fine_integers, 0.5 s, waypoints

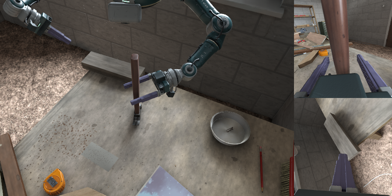R 324 -169 172, -37 57 -73, 54 -51 -67, 0. L 448 219 159, 74 -66 -14, -67 -74 1, 71. Camera 902 518 793, -56 -29 -77, -46 89 1
32393,-16877,17240,-22341,-8768,1903,0,44801,21887,15897,19392,-7375,16736,7144

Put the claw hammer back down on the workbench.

32393,-16883,17245,-22344,-8772,1908,13,43296,22997,16234,17058,-10230,14399,7144
